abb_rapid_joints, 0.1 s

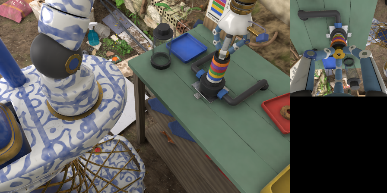R joints -22 38 -53 98 34 62 169, 513 -135 993, 0 0 -100, -85 53 0, 25, tips 0 -20 144, 19 10 145, -17 10 145. Torso joints 559. Base. Camera 9 -431 1499, 33 47 -82, 83 -56 0
MoveAbsJ [-21.5,38.0,-53.3,97.9,33.8,61.7,169.1], vmax, fine, tool0;
g_MoveTo 24.6;
Set_thumb [0.0,-19.6,144.2];
Set_index [18.6,9.5,145.1];
Set_middle [-17.5,10.5,145.3];
Set_torso [558.9];
Set_base [0.0,0.0,0.0];

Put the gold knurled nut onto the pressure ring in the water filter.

MoveAbsJ [-21.7,38.0,-53.3,97.9,33.6,61.8,169.0], vmax, fine, tool0;
g_MoveTo 7.8;
Set_thumb [0.0,-2.6,135.2];
Set_index [-4.9,-3.0,129.6];
Set_middle [5.1,-3.0,129.8];
Set_base [0.0,0.1,0.0];
